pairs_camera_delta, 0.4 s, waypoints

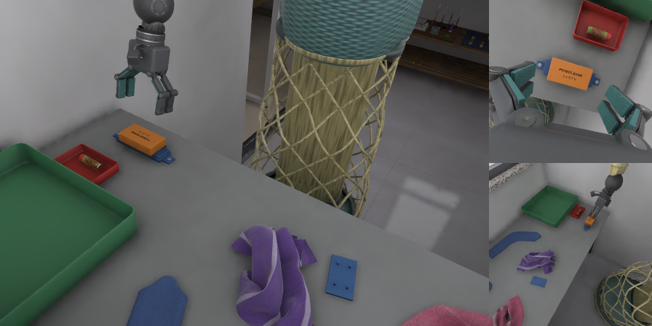R -242 -140 948, -20 88 43, -84 -38 39, 112. Camera 626, 6 -77 -63

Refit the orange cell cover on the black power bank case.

done
